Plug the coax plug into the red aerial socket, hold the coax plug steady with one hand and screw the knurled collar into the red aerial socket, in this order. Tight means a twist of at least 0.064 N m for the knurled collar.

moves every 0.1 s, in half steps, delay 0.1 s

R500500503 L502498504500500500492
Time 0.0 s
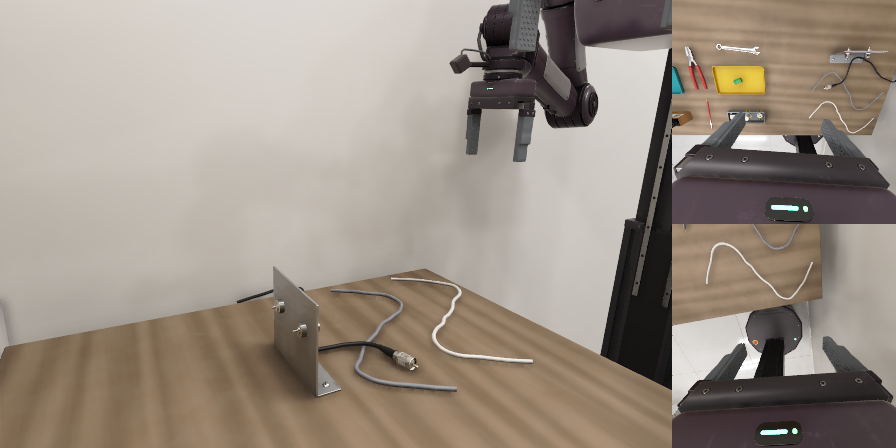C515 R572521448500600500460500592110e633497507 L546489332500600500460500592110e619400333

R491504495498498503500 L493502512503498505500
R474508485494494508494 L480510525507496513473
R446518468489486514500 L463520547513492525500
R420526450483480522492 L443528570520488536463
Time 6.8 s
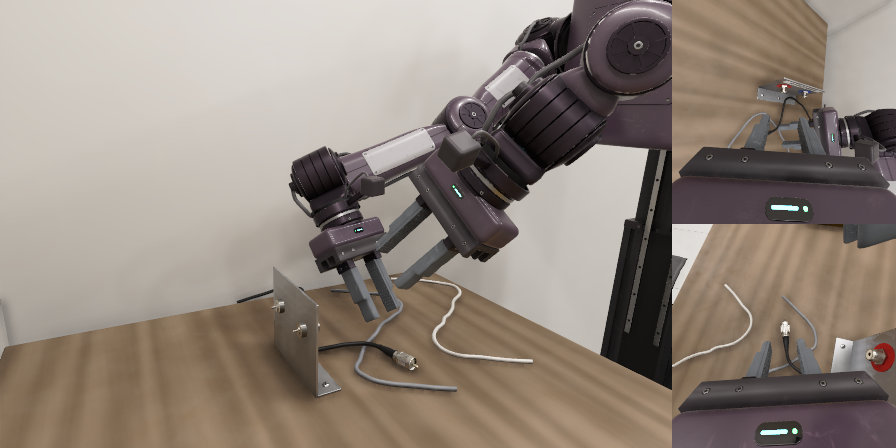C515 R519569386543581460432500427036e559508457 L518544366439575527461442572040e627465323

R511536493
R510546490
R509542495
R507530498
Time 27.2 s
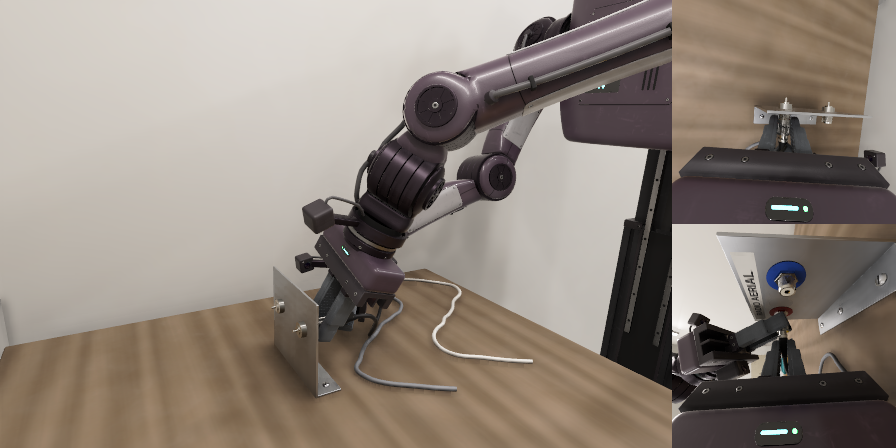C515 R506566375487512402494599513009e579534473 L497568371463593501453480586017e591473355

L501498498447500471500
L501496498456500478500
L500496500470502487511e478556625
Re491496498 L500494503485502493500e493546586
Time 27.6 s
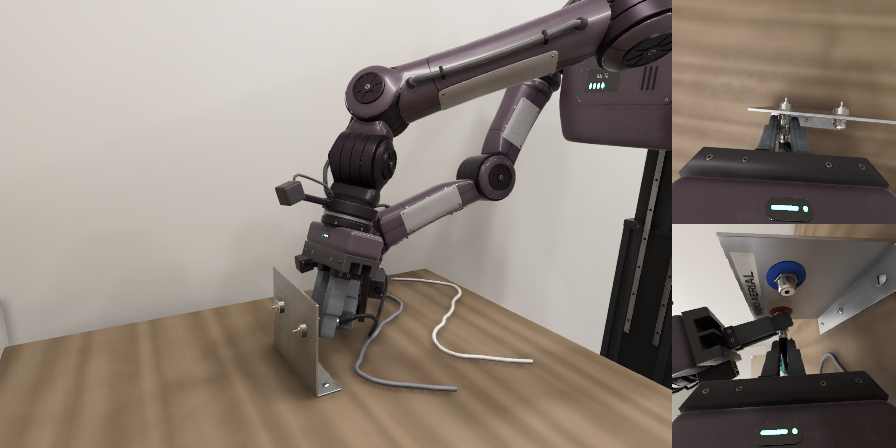C515 R506566375487512402494599513009e578533473 L498568370480593469453518586017e582479383

hold
R502498501
hold
hold
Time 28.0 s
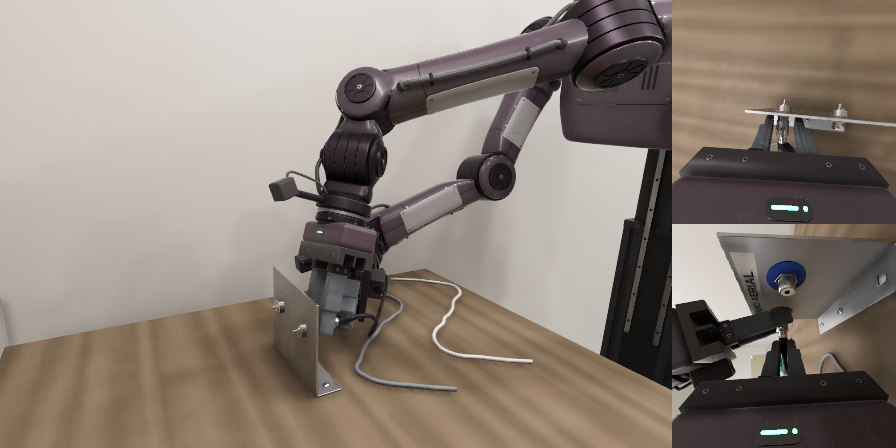C515 R506566375487512402494599513009e579533473 L497567371480593468454520586028e581480387

R499498502
L510504500511500506500
L509502502521500512500
L507498501534500519500e528490380
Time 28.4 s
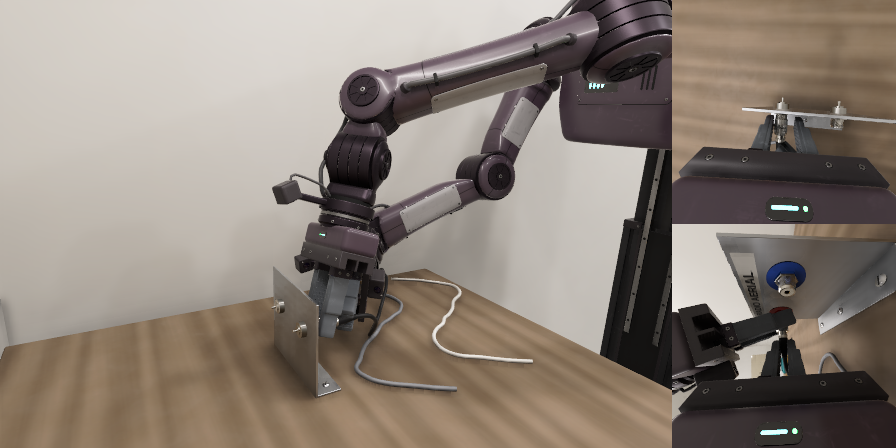C515 R506566375487512401494599513009e578533473 L497568371476594475453512587028e583477375

L503498505549500525500
L501496506561500532500
L501496506566500536500
L501496506566500536500
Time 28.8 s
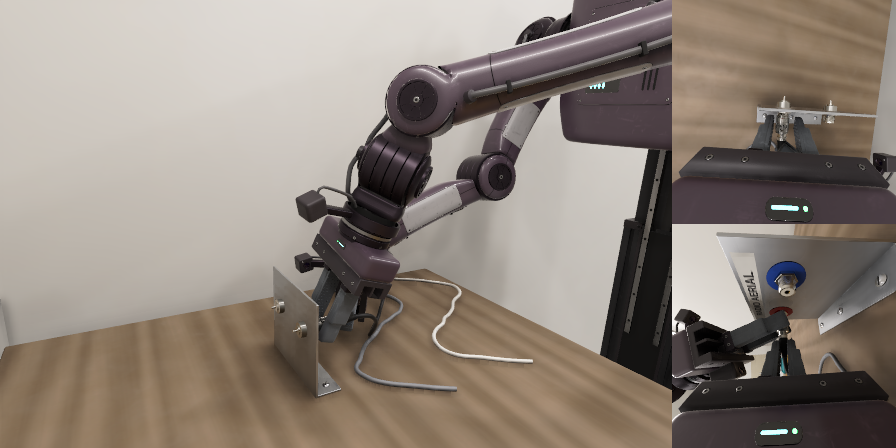C515 R506566375487512402493599513009e578533473 L497568372456589513455465583028e597481346

L498496506566500536500e577562441
L498496506567500537500
L499496504567500537500
L500496503567500537500
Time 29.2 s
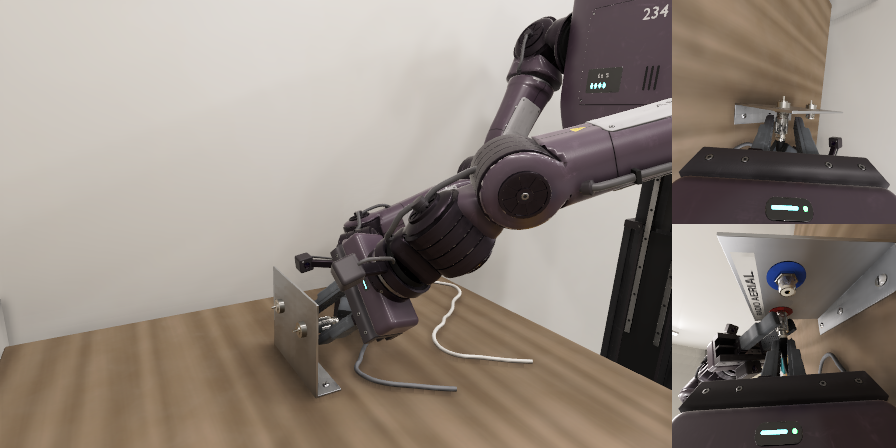C515 R506566375487512402493599513009e578533473 L497566373436558550470421553028e612495337

L502496504566500539500
L502496504561500535500
L503498502549500528500
L505500504534500519492
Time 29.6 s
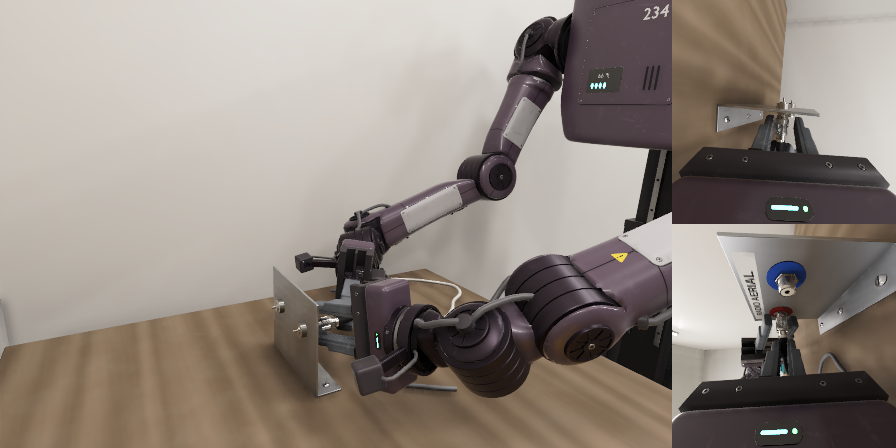C515 R506566375487512402493599513009e578533473 L496565373427514567493401513028e615512346

L505502504515500510500
hold
hold
L503498502500500500492
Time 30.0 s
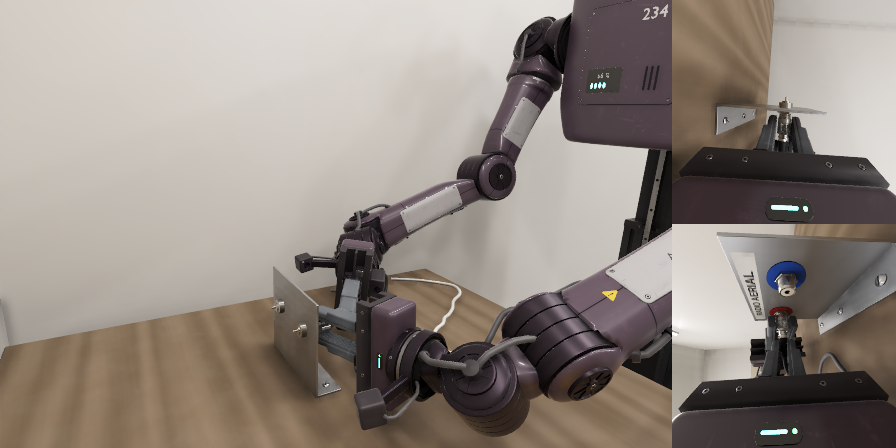C515 R506566375487512402493599513009e578533473 L497566373426506567497400506020e613514350

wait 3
L503498502500500500493
hold
hold
L500498503488500493500
L499500502474500485500
